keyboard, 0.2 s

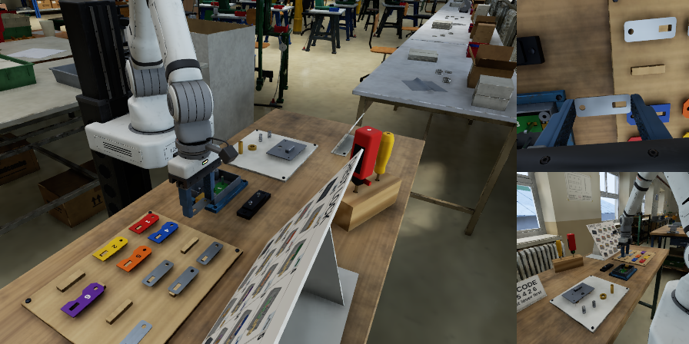R -118 427 573, 0 100 -1, -49 -1 -87, 62. Base. Camera 490, 1 52 86, 100 -2 0

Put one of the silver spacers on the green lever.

> d9 w54 x8
